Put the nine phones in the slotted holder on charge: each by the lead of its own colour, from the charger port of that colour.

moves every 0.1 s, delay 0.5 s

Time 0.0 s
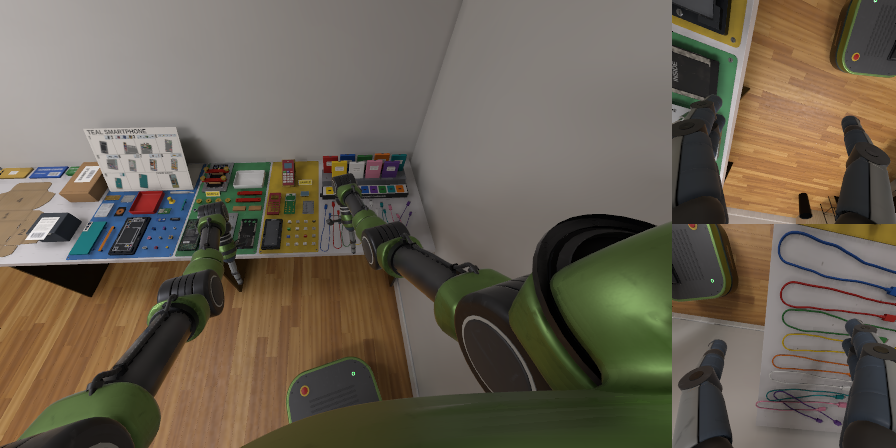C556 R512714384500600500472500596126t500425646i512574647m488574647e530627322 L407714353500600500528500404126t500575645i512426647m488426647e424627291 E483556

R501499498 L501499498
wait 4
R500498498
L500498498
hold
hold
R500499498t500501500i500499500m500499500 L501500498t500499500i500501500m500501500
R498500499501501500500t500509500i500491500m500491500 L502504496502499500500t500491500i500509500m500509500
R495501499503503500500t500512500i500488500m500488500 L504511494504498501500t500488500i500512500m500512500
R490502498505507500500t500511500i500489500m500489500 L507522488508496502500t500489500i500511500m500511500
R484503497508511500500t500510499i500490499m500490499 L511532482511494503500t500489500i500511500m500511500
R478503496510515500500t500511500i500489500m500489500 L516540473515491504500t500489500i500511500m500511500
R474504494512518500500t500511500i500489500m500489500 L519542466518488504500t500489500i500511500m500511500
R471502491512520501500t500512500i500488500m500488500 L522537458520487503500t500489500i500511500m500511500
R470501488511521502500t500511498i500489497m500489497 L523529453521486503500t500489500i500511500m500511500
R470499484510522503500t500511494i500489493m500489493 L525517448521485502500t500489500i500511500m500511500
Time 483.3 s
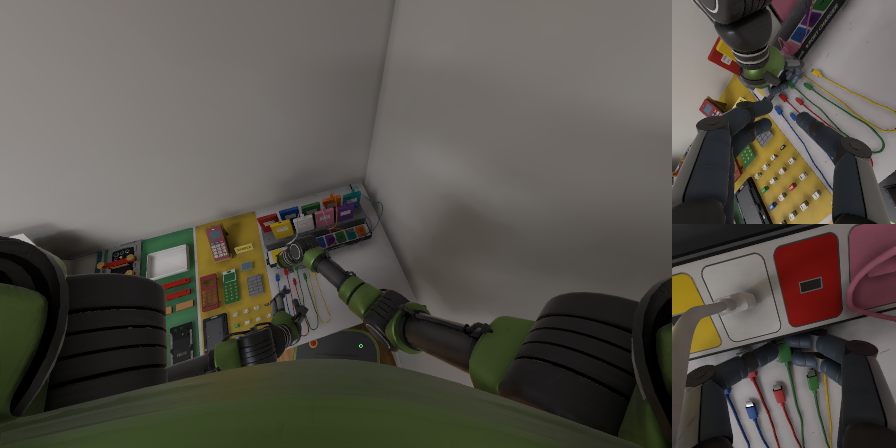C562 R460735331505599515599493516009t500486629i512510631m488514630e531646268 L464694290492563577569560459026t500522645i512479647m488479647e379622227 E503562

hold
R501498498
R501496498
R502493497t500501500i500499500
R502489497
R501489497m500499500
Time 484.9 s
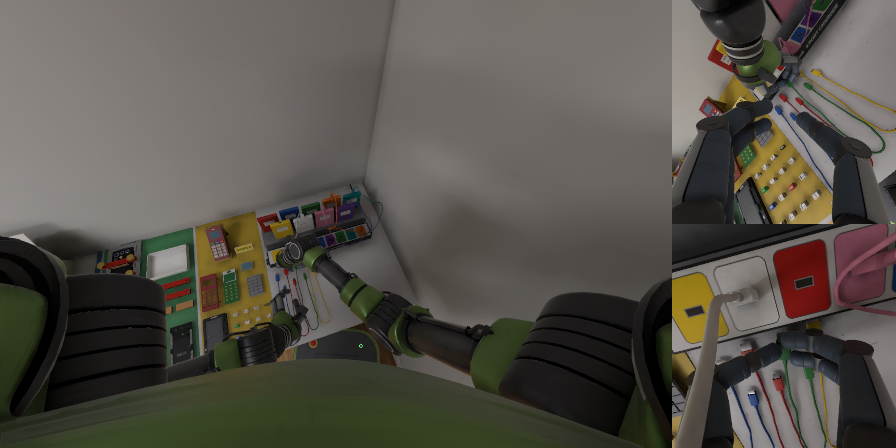C562 R460731330505599515599493516002t500489628i512505629m488512630e533647266 L464694290492563577569560459026t500522645i512479647m488479647e379622227 E503562

R501489498 L503502498501499502500
R502483496 L503503498501498502500
R503477492499500500500
R504473488496500500500 L502501499500499501500
R504473483491500500500t500503499
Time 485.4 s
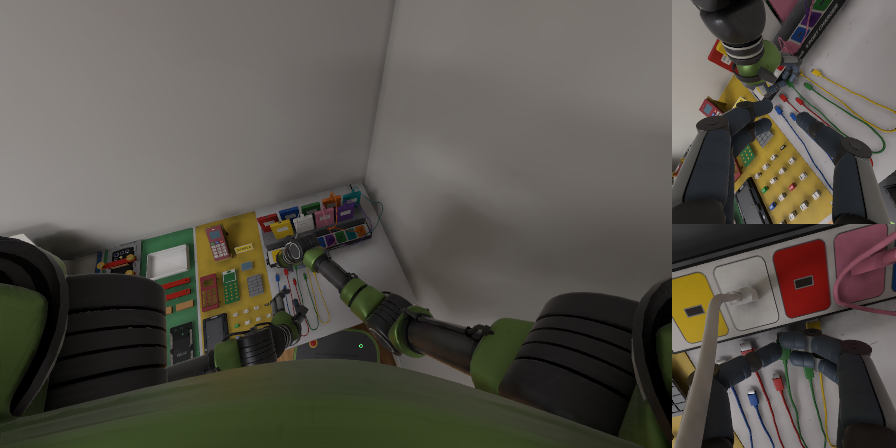C562 R461731330505599515599493516002t500489629i512504629m488512630e533647266 L464695290491563577569560459026t500522645i512479647m488479647e379622228 E503562

R503474479486500501500
R502478477481500501500
R502481476477500501500i500499500m500496499
R501483476475500501500
R501484475474500502500
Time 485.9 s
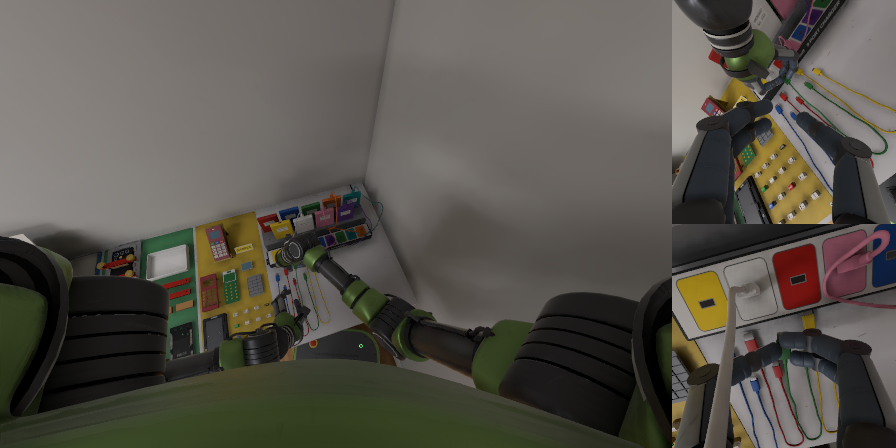C562 R461724328504599513599494516002t500489629i512504629m488512630e536649263 L465695290489562577568561460026t500522645i512479647m488479647e379624234 E503562

R502484475474500502500
R502484474474500502500
R502484474474499502500
R502485474474499501500
R502484476474500501500
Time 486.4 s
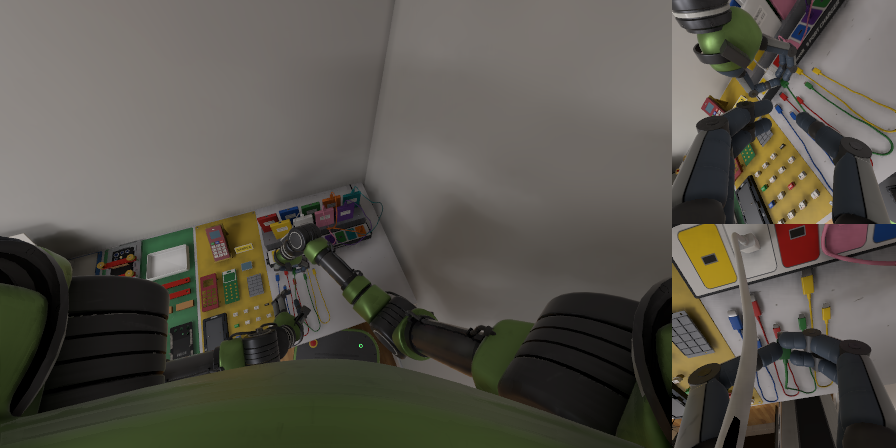C562 R461716319503599486599499517001t500490629i512504629m488513631e535648267 L465695290489562577568561460026t500522645i512479647m488479647e379624234 E503562

R502485477476500501500
R502488480480500501500
R501491485485500501500
R501494490
hold
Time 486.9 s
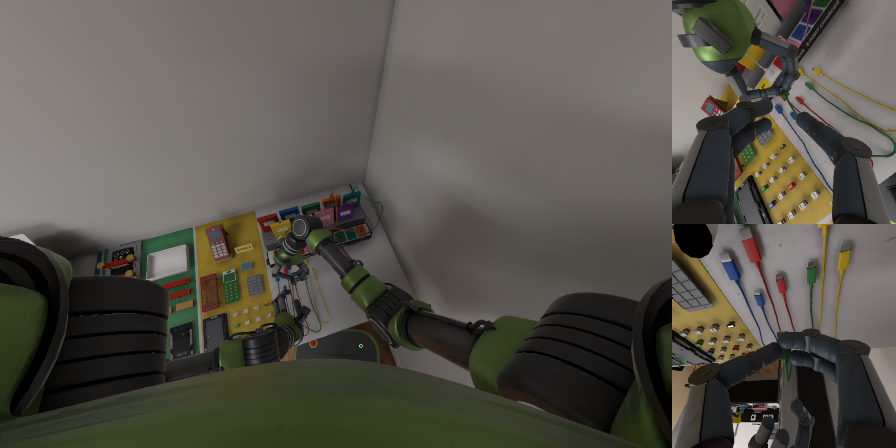C562 R462710308501589454598507516001t500490629i512503629m488513631e533646272 L465695290489562577568561460026t500522645i512479647m488479647e379624234 E503562

R501498497498500500500
hold
hold
hold
L500503501501497500500
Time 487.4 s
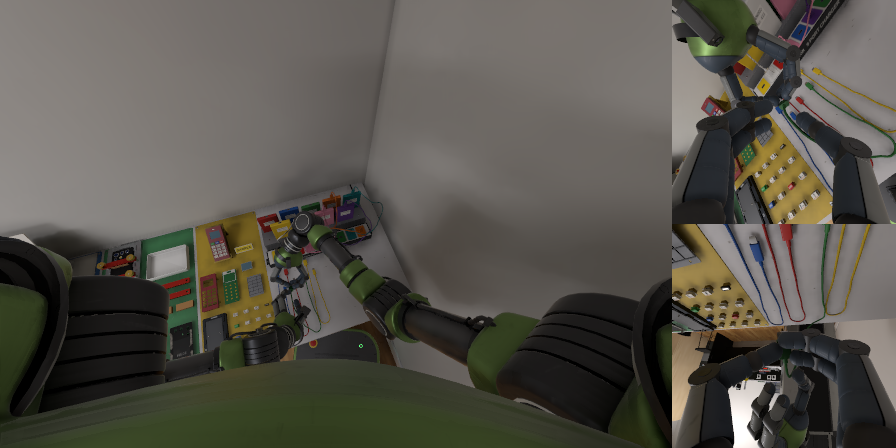C562 R462706302500576435598512514001t500490629i512503629m488513631e531644274 L465695290489562577568561460026t500522645i512479647m488479647e379624233 E503562

L499507503503494499500
L497512507505489498500
L497515510506486497500
L496516512505487497500
L496515511504491498500
L497512509
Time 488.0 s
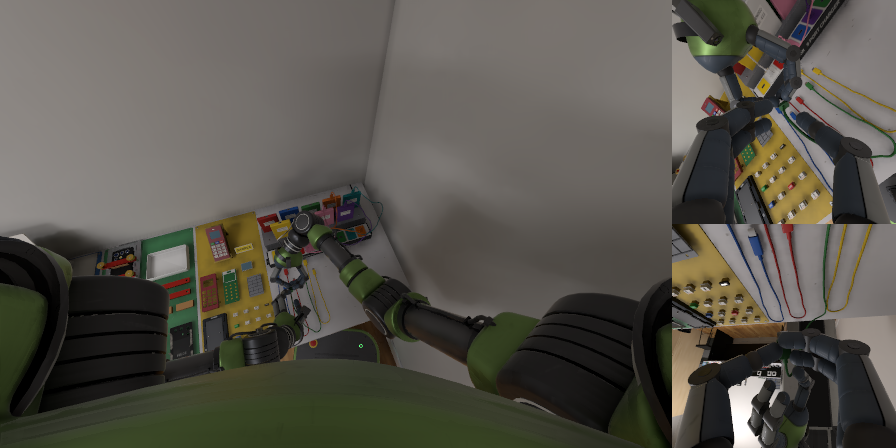C562 R462705301500575434598512513001t500490629i512503629m488513631e531644275 L464696290488562577569562461026t500522645i512479647m488479647e380624234 E503562

L497509507
hold
Rm500495497
hold
Lt500496500i500504500m500504500
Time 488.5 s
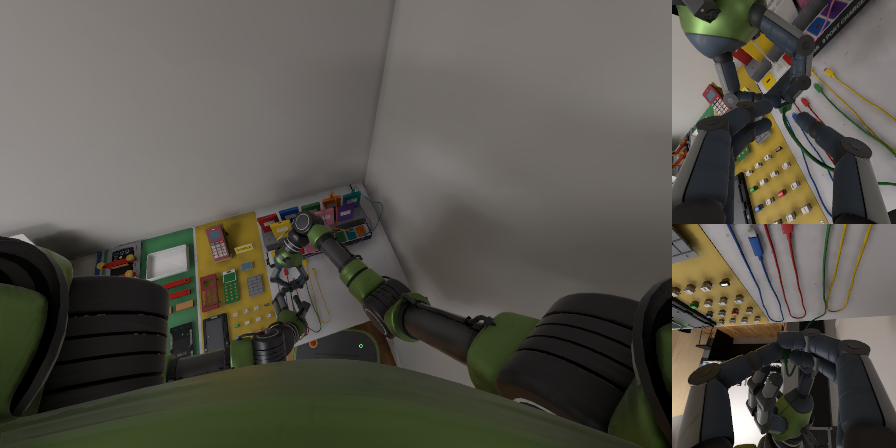C562 R462705301500575434598512513001t500490629i512503629m488513631e531644274 L462701294478558579575561476026t500522645i512479647m488479647e384628232 E503562

Lm500505500
Lt500496500i500504500
Lt500496500i500505500m500505500
Lt500496500i500505500m500505500
Lt500496500i500505500m500505500
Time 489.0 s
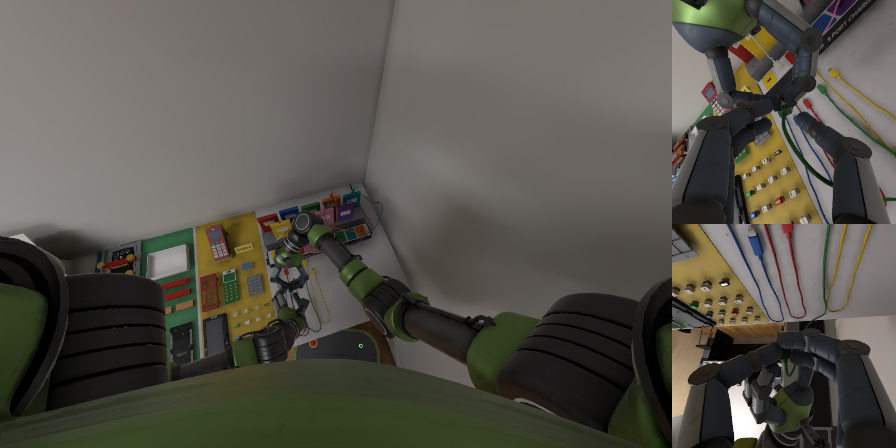C562 R462705301500575434598512513001t500490629i512503629m488512631e531644275 L462703296478557579575561477026t500522645i512480646m488479647e386628228 E503562

Lt500496500i500506500m500505500
Lt500496500i500506499m500505500
Lt500496500i500507499m500505500
Lt500498500i500507499m500505500
Lt500501500i500507499m500505500
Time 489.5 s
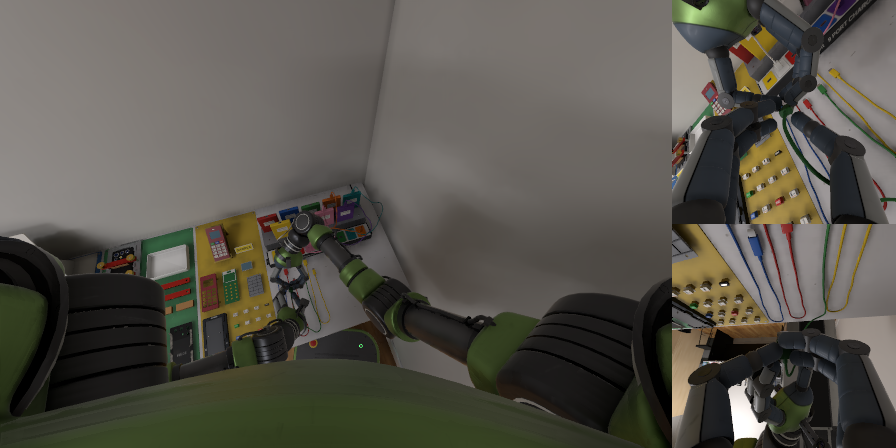C562 R462706301500575434598512513001t500490629i512503629m488512631e531644275 L462703296478557579575561477013t500515645i512483647m488487647e386628228 E503562

Li500508499
Li500508499
Li500508499
Rm500496499 Li500509499
Rt500501500m500499500 Li500509498
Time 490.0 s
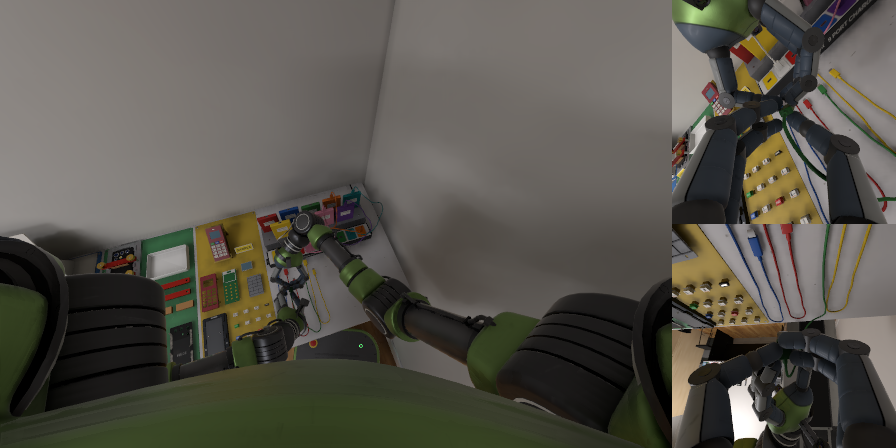C562 R462706301500575434598512513001t500490629i512503629m488513631e531644275 L462703296478557579575561477006t500513646i512485648m488494647e386628228 E503562

Rt500499500i500501500m500501500 Lt500496499i500508497m500503499
Rt500497500i500503500m500502499 Lt500484492i500516492m500512494
Rt500495500i500504500m500503499 Lt500471483i500526486m500522487
Rt500494500i500505500m500505500 Lt500466476i500530482m500527482
Rt500494500i500511501 Lt500470479m500523484
R501500499m500501500 Lt500472481m500521486
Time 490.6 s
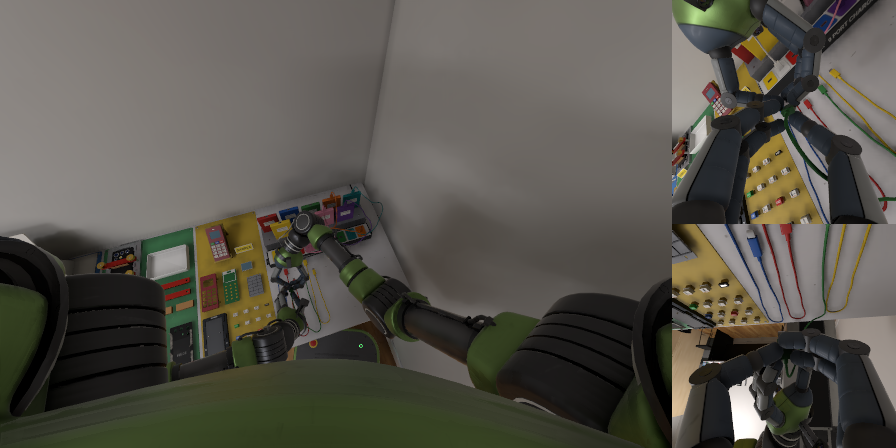C562 R462706301500575434598512513001t500491629i512503629m488513632e531644275 L461703296478557579575561477005t500514646i512488649m488496647e386628229 E503562

Li500530482
hold
R501499500
R501498503i500501500
R501497507
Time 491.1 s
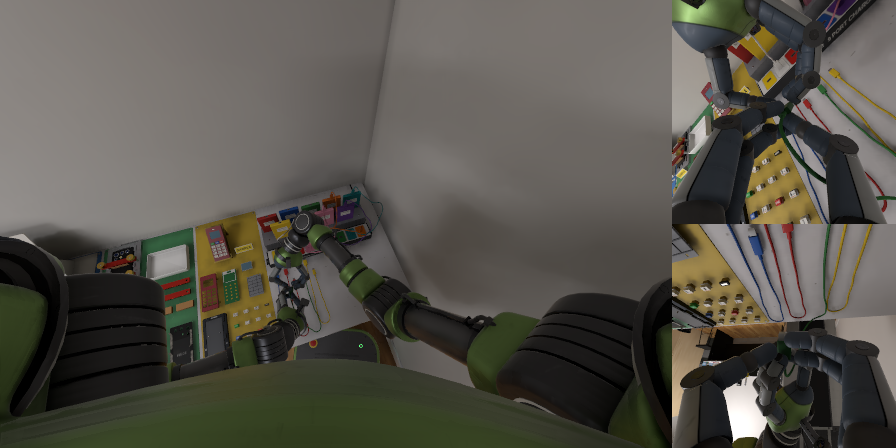C562 R462705301500575434598512513015t500483629i512513630m488518631e531644275 L462703296478557579576561477000t500506642i512492646m488505642e386629228 E503562

R501497507
hold
hold
hold
hold
R501498503
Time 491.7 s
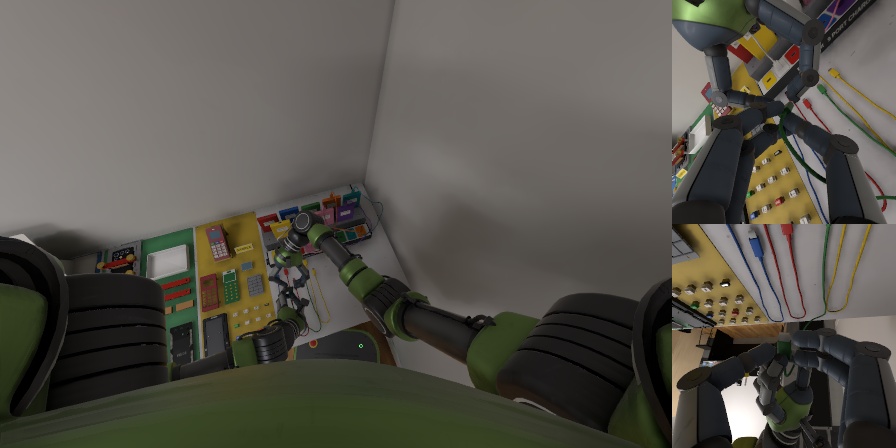C562 R462705303500575434598512513018t500482629i512517630m488517631e531644276 L462703296478557579576561477000t500506642i512492646m488506642e386628228 E503562

R502498508501499501500t500502499i500499500m500498499
R502498514504498501500t500502500i500498500m500497500
R504501518508496502500t500502499m500498499
R505505517513493503500t500503499i500498499m500498499
R506510514518491503500t500501500i500499500m500499500
R507514511521489504500t500502499i500498499m500498499
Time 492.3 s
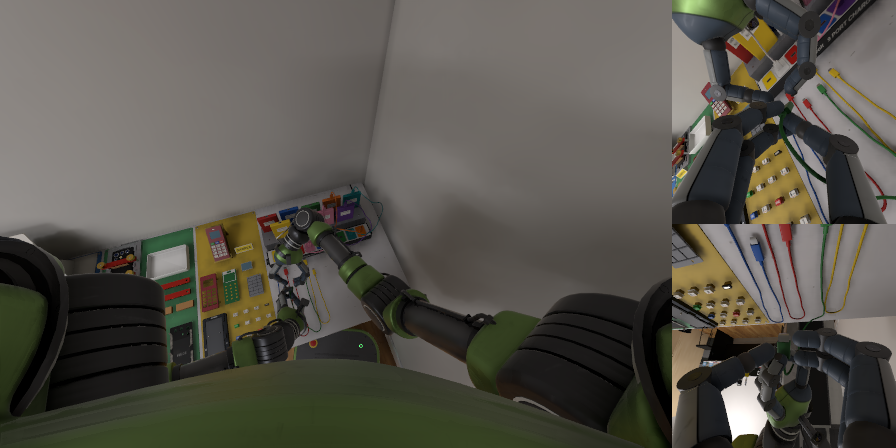C562 R462705304500575434598512514017t500482629i512517630m488517631e530643277 L462703296478557579575561477000t500506642i512492646m488506642e386628228 E503562

R507516509523489504500t500499501i500500501m500500501
R507517509523488505500
R507517509523488505500
R507517509524488505500
R508517509524488504500 Lt500473482i500531481
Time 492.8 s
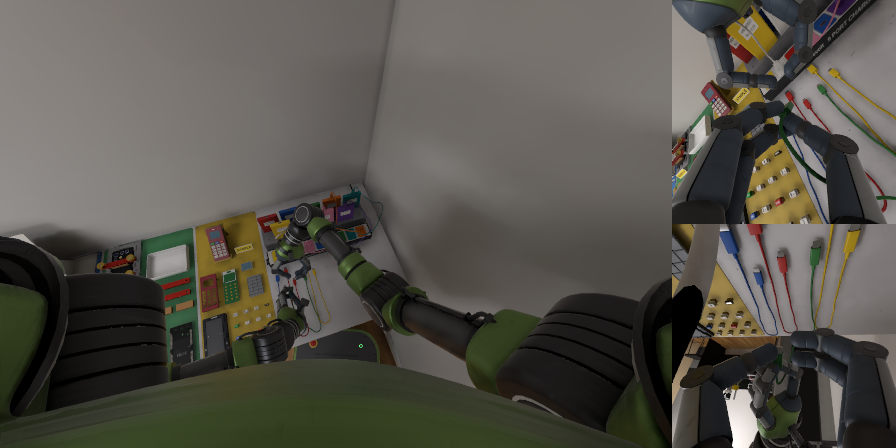C562 R464707311502585448596512524012t500485628i512514630m488514630e530643277 L462703296478557579576561477000t500506642i512492646m488506642e386628228 E503562

R508518509523488504500
R508519509521489504500
R508524509517491504500
R507527509513494503500
R506526507
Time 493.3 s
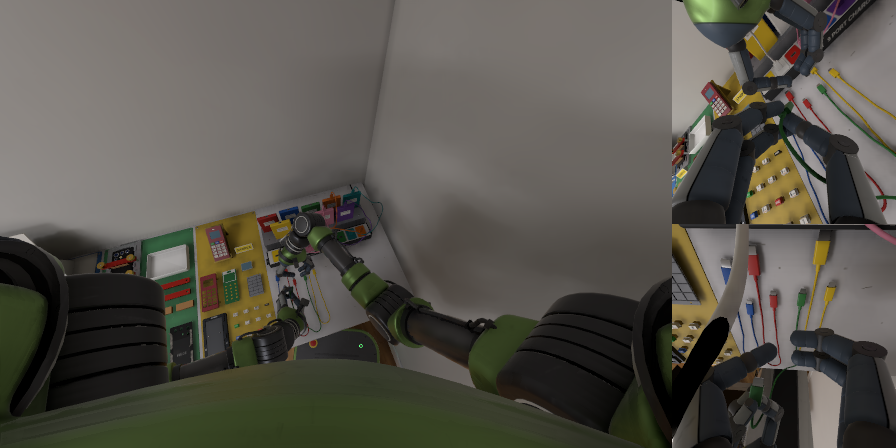C562 R466714316503597477590508542013t500485629i512515631m488514631e534647270 L462703296478557579576561477000t500506642i512492646m488507642e386628228 E503562

R504521505
R503513503502499500500
hold
hold
hold
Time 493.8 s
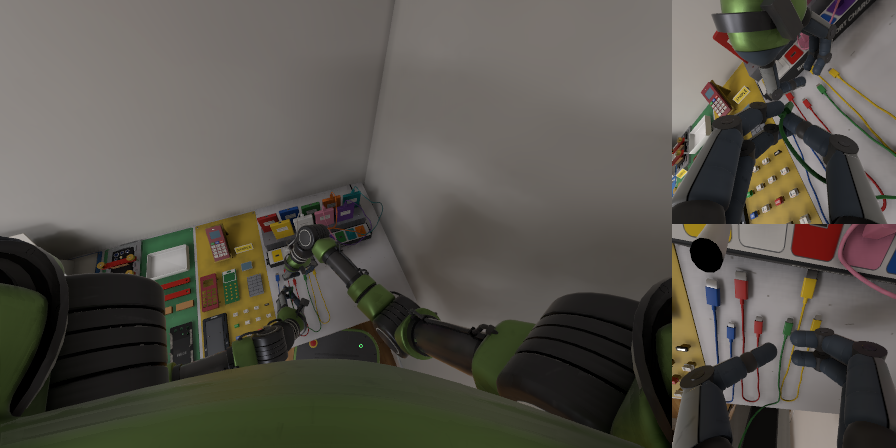C562 R468724320500600499585501553013t500484629i512515631m488514631e537648265 L462703296478557579576561477000t500506642i512492646m488507642e386628228 E503562

hold
R500505499501499499500
R500511499502499497500
R499518499502498495500
R500521499502498495500
R500519499502498496500
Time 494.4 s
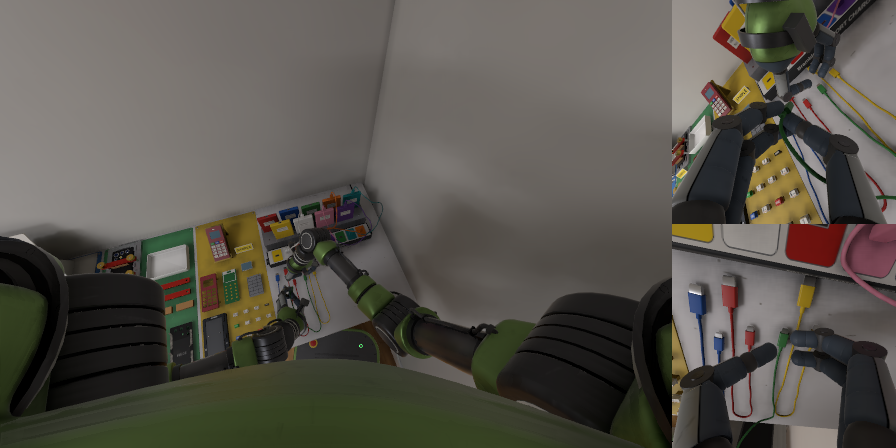C562 R469727321500600500584500554013t500484629i512515631m488514631e537648266 L462703296478557579575561477000t500506642i512492646m488507642e386628228 E503562

R501513500 Lt500474483i500531480
R501508499501500499500
hold
hold
Rt500504501i500496500m500496500
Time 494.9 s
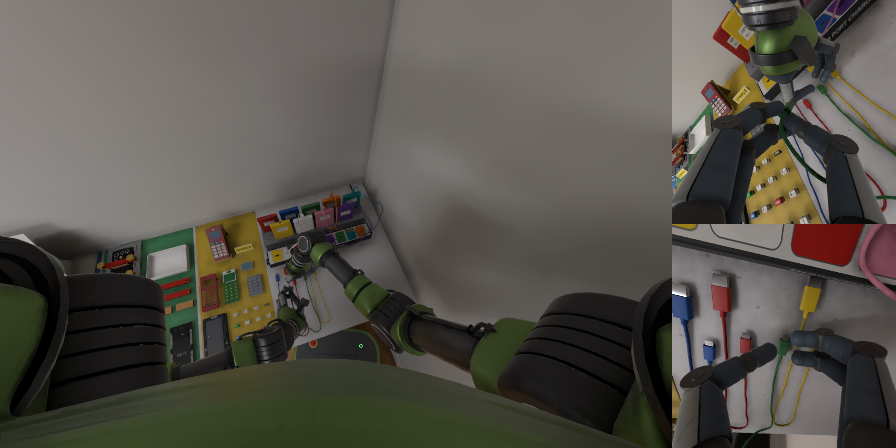C562 R469733321505600502583494555013t500484629i512515631m488514631e534647268 L462703296478557579576561477000t500506642i512492646m488507642e386628228 E503562

Ri500495500m500495500
Rt500504501i500495500m500495500
Rt500505500i500495500m500495500
Rt500500499i500495500m500500499
Rt500499500i500495500
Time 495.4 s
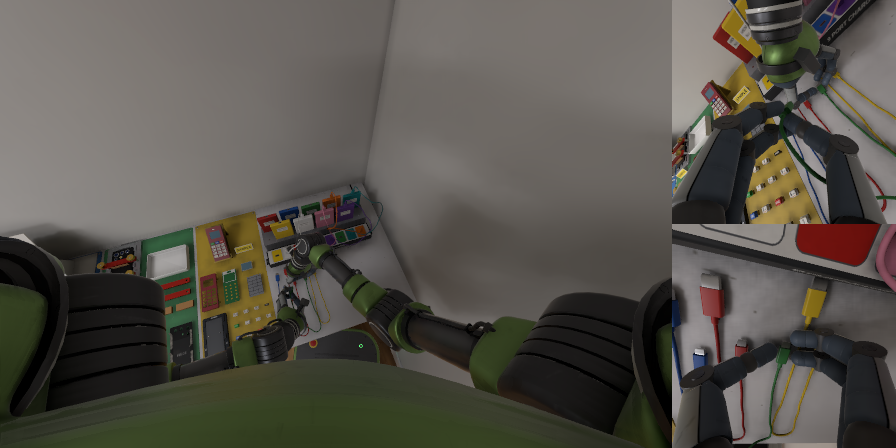C562 R469735321506600503583493555012t500485629i512514631m488514631e533647269 L462703296478557579575561477000t500506642i512492646m488507642e386629228 E503562

Ri500495500m500500499
Ri500495500
Ri500495499
Rt500502499i500499499m500498500
Rt500504498i500499498m500497499
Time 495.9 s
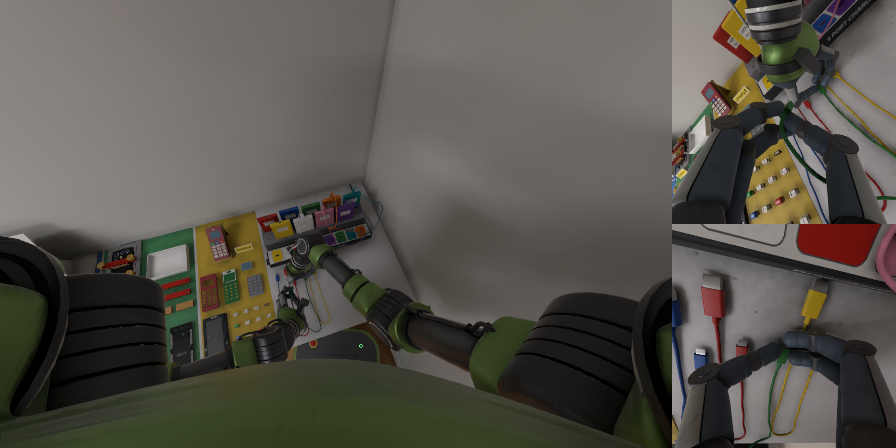C562 R469735321506600503583493555003t500489629i512507631m488511631e533647269 L462703296478557579575561477000t500506642i512492646m488507642e386628228 E503562

hold
R501499499 Lt500474484i500532479
R501498499
R501497499
R501494499
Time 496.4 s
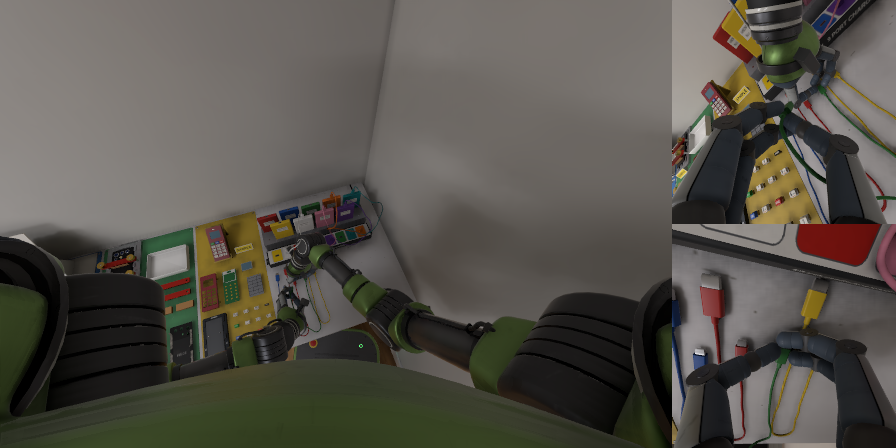C562 R469735321506600503583493555000t500489629i512502630m488511631e533647269 L462703296478557579576561477000t500506642i512492646m488507642e386628228 E503562

R501492499
R501492499
R501493499
hold
hold
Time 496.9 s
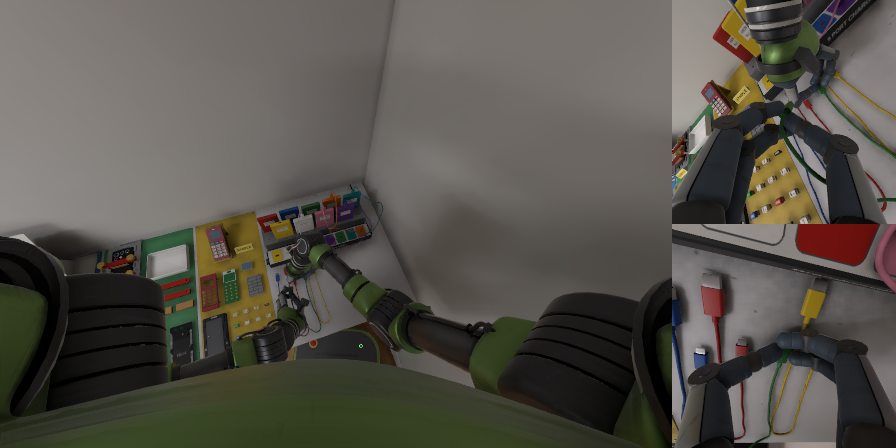C562 R469735321506600503583493555000t500490628i512502629m488511631e534647268 L462703296478557579575561477000t500507642i512492646m488507642e386628228 E503562

hold
hold
R501495498
R502490496
R507484492
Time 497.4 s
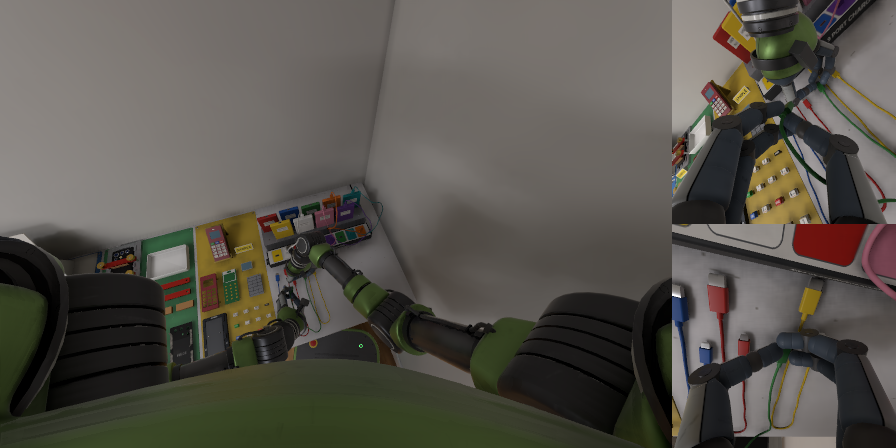C562 R469732321506600503583493555000t500490628i512502629m488511631e534647268 L462703296478557579576561477000t500507642i512492646m488507642e386628228 E503562

R514480490
R526482489
R538486490 L502499500
R549492491 L503495505497499500500
R554496492 L505489512494498499500
R553498493 L507481521491497499500
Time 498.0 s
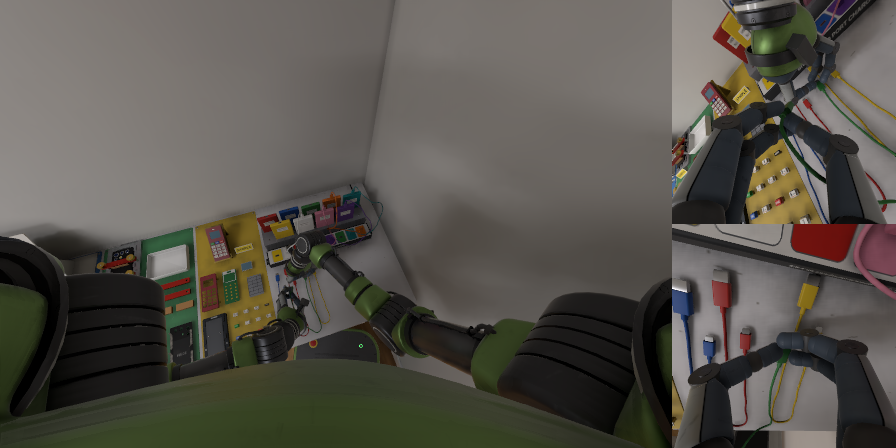C562 R470729319506600503583493555000t500490628i512502629m488511631e537648265 L462703296478557579576561477000t500507642i512492646m488507642e386628228 E503562

R548499493 L509475527488497498500
R545499494 L511470533486497497500
R547499494 L515466542483497496500
R552500494 L520464550481496496500
R555500495 L528471555480496496500
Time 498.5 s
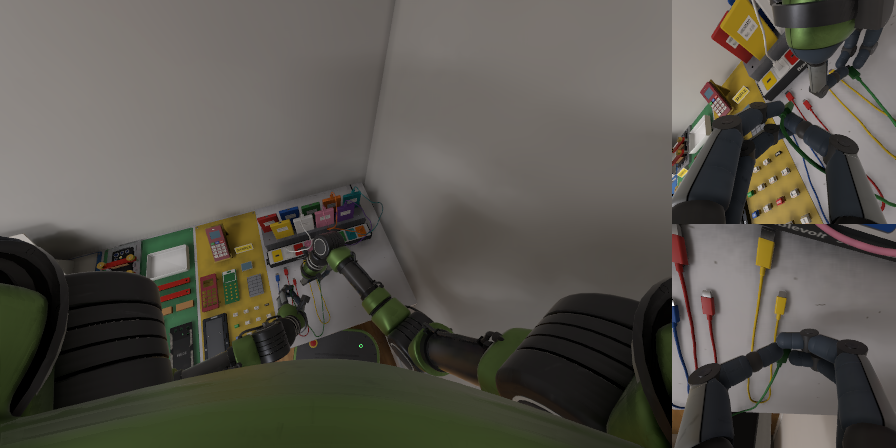C562 R487725316506600503583493555000t500490628i512502629m488511631e548652255 L462701299477561575576560475000t500507642i512492646m488507642e393630217 E503562

R554500494 L536482556481496497500
R545500495 L545497555483497497500
R533500495 L552508554485497498500
R520500497 L556514553486497498500t500471479i500529483
L557517552486497498500
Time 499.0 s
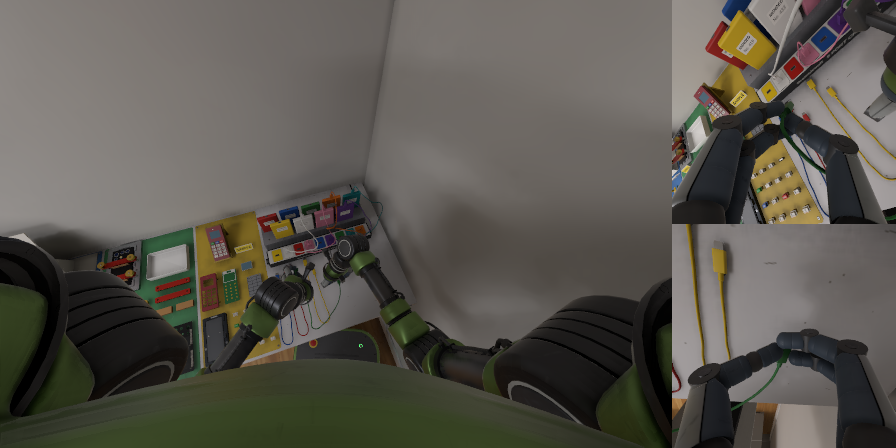C562 R505725314506600503583493555000t500490628i512502629m488511631e554653246 L468690315476577559580550467000t500507642i512492646m488507642e423643214 E503562

R504499499 L556519551486497497500
L551522550486497497500
L540527547485498496500
L528532542484499495500
L515535533487499495500
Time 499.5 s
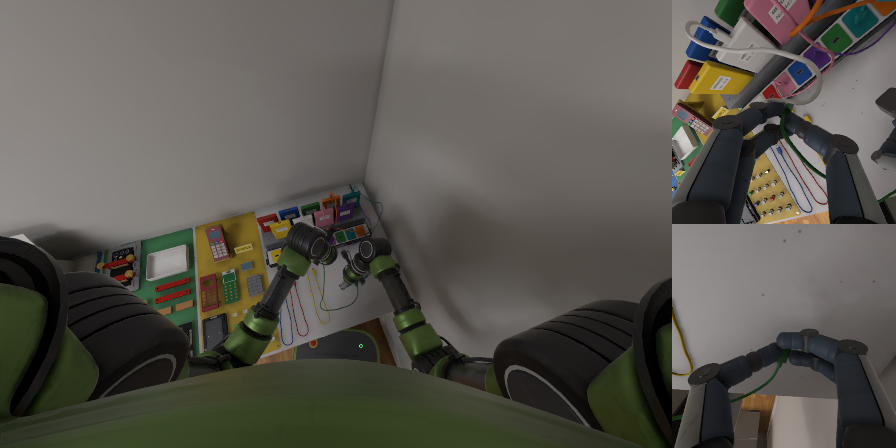C562 R518725312506600503583493555000t500490628i512502629m488511631e556653240 L487692335476588540583540461000t500506642i512492646m488507642e443653246 E503562

L507534523490500496500
L502528512
L500520506
L500512501
L500506500
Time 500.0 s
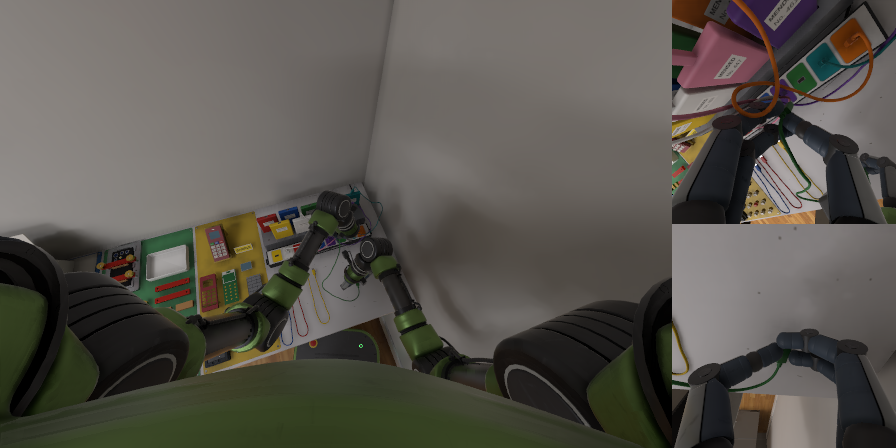C562 R518725312506600503583493555000t500490628i512502629m488511631e556653239 L502704352479596521586528456000t500506642i512492646m488507642e457649272 E503562

hold
hold
hold
hold
hold
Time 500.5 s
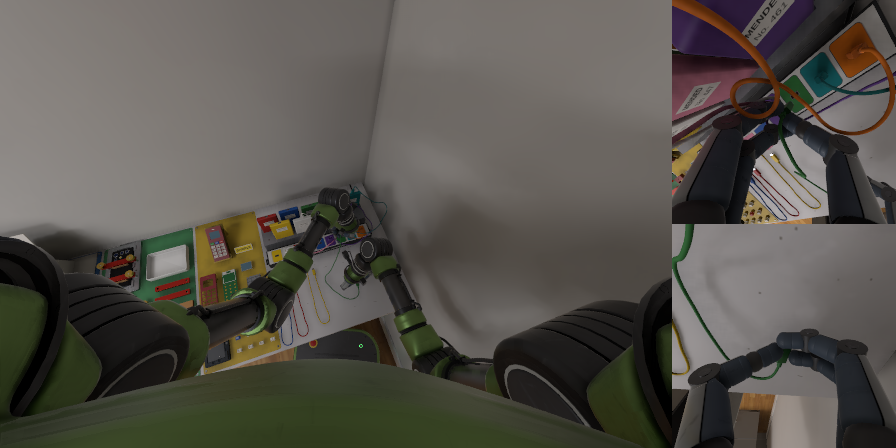C562 R518725312506600503583493555000t500490628i512502629m488511631e556653239 L503712355481597516586524455000t500506642i512492646m488507642e459647278 E503562

hold
hold
R499499499
hold
hold
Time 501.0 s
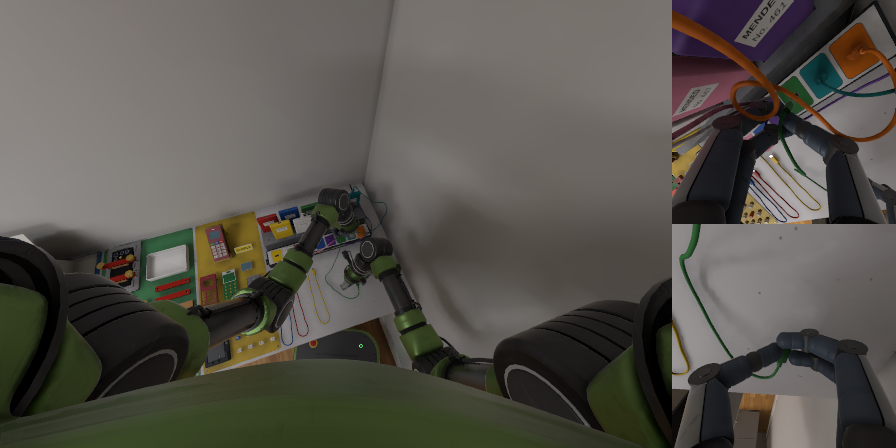C562 R518725312506600503583493555000t500490628i512502629m488511631e556653239 L503712355481597516586524455000t500506642i512492646m488507642e459647277 E503562

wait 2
R500500499 L502504500
L503508501500501500500
L503512501
L502513501
L501512500
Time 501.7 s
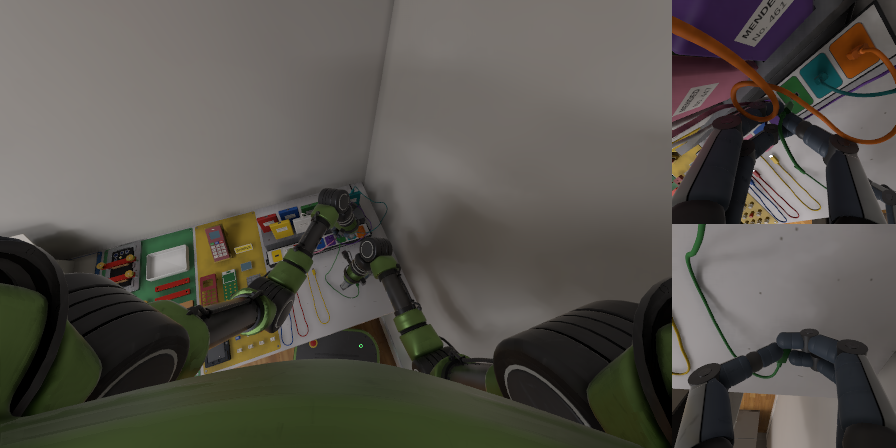C562 R518725312506600503583493555000t500490628i512502629m488511631e556653239 L503712355481597516586524455000t500506642i512492646m488507642e459647277 E503562

L501510499
L501508499
L501507499
L501508499
L501509499
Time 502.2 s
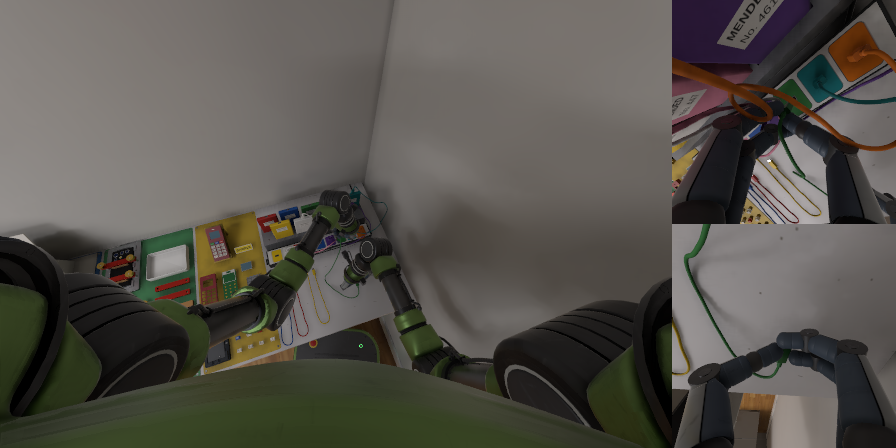C562 R518725312506600503583493555000t500490628i512502629m488511631e556653239 L504716356481597516586524454000t500506641i512492646m488507642e460647279 E503562

L501511499
L501514499
L500517499t500473481
L499519499m500516488
L500516500t500476484m500515489
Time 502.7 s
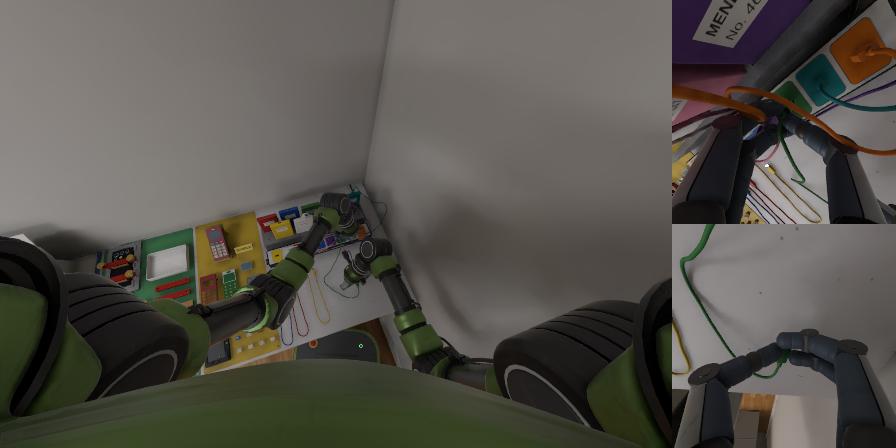C562 R518725312506600503583493555000t500490628i512502629m488511631e556653240 L504719356481597517586524455000t500506641i512491646m488507642e460647279 E503562

Li500534481
L500511500
L500510501
hold
hold
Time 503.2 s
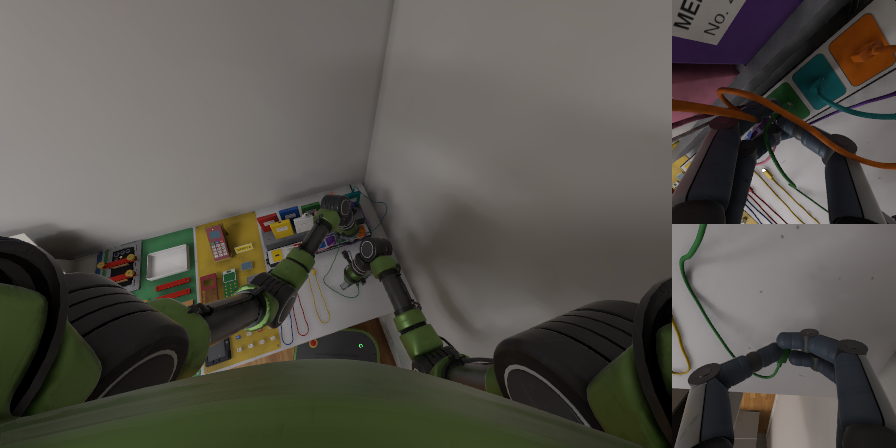C562 R518725313506600503583493555000t500490628i512502629m488511631e556653241 L504722357481597517586525455000t500501638i512487647m488509640e461646281 E503562

hold
L500505501
L500502501
L500500500
L500498500
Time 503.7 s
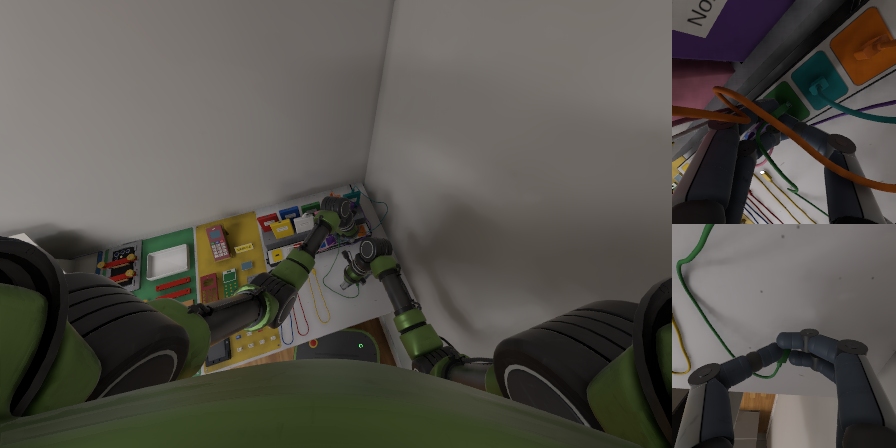C562 R518725313506600504583493555000t500490628i512502629m488511631e556653241 L505723357481597517586525455000t500500638i512486648m488510640e461646281 E503562

L500497500
hold
hold
hold
hold
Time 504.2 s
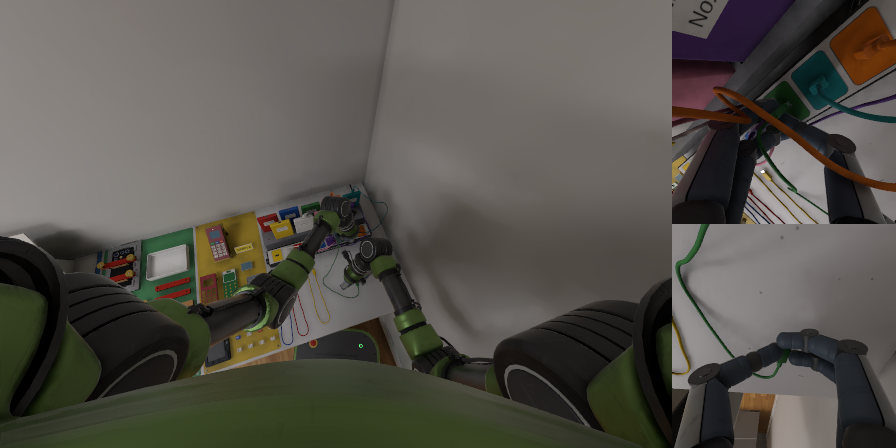C562 R518725313506600503583493555000t500490628i512502629m488511631e556653240 L504722356481597517586525455000t500501639i512487648m488510640e460647280 E503562

hold
hold
L500502500
L500503500
L500503500500500502500
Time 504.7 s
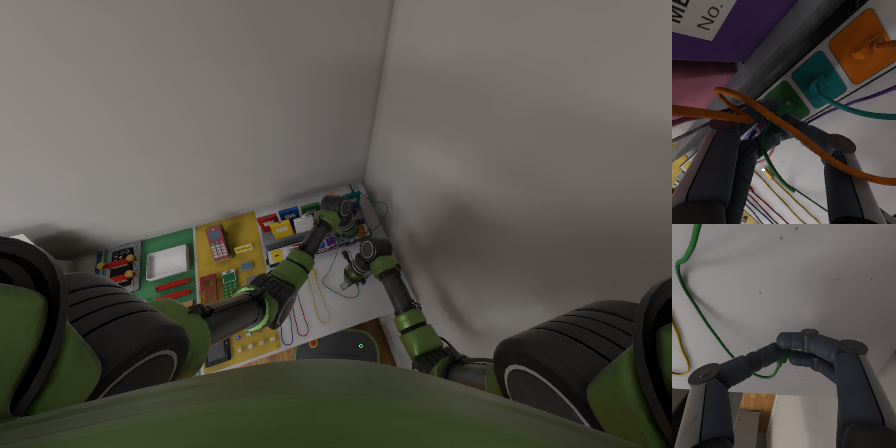C562 R518725312506600503583493555000t500490628i512502629m488511631e556653240 L504722356481597517586524454000t500501639i512487648m488510639e460647280 E503562

L501503500499500504500
L502502501498500507500
L502502501497500509500
L503502501496500511500
L503502501496500513500
L503502501495501514500
L503502501496501513500
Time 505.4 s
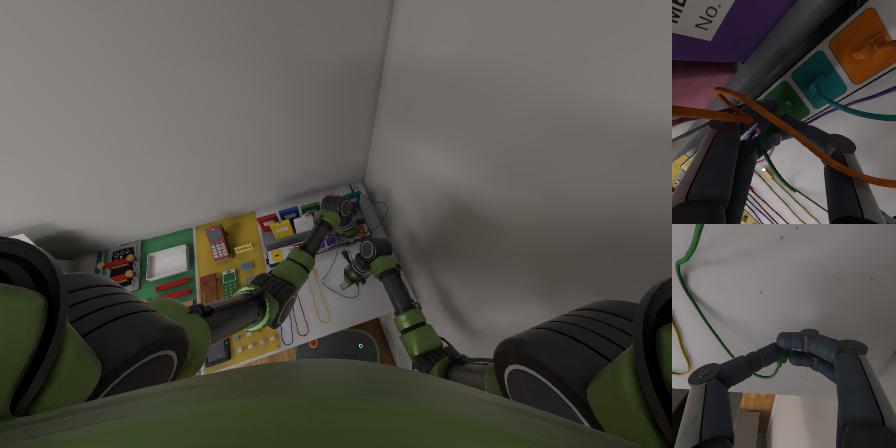C562 R518725313506600503583493555000t500490628i512502629m488511631e556653240 L505722356479596516585526454000t500501639i512487648m488510639e461646281 E503562

L503502501496501511500
L502502501497500508500
L501503501498500505500
L501504500
L501505500
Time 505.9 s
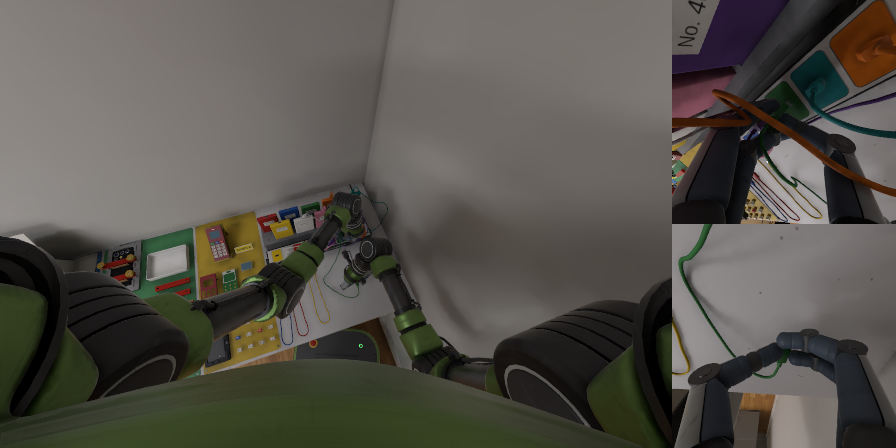C562 R518725313506600503583493555000t500490628i512502629m488511631e556653240 L505722356465593512580537453000t500501639i512487648m488510639e468642288 E503562

L501506500
hold
L500506501
hold
hold
